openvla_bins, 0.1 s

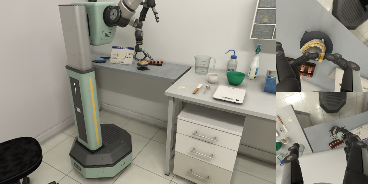R 86 -542 1483, 2 91 41, -75 -26 61, 126, tips 0 -75 145, 23 74 147, 0 74 147, -23 74 147. L 22 -282 1782, 6 91 41, -100 6 2, 15, tips 0 17 129, 23 -102 129, 0 -15 131, -23 -103 129. Base. Camera 1350, -1 -91 -41

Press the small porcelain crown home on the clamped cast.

128 128 128 128 128 128 255 128 128 128 128 128 128 128 128 128 128 128 128 129 127 127 128 128 128 30 128 128 128 128 128 128 128 128 128 128 128 128 128 128 128
